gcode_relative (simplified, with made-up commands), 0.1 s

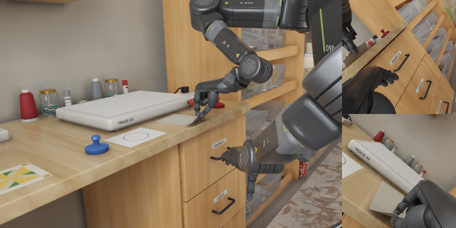R 425 -193 264, 30 -28 -91, 68 -61 41, 0, tips 15 37 125, 17 51 125, 6 44 74, -10 41 66, -22 39 59. L 340 -24 115, 0 -42 -91, 0 91 -42, 96, tips 15 12 123, 21 -106 124, 4 -106 125, -12 -107 121, -28 -105 102. Camera 569 703 484, -6 -97 -24, -100 7 -6

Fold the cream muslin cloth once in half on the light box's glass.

T1 G91 G1 X2.2 Y-2.5 Z11.4 A2.2 B2.3 C0.0 S0.0
T1 M100 (index) 0.0 -1.1 -0.1
